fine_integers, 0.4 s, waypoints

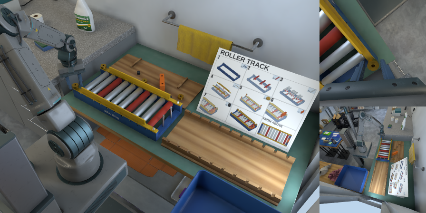R 351 324 81, 0 0 -100, -85 53 0, 40. Base. Camera -247 -539 912, 59 39 -70, 56 -83 1
35068,32353,8111,15244,-27433,17,3985,0,0,0

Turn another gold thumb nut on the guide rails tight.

35051,32400,8116,26045,-17529,72,3985,0,2,-1
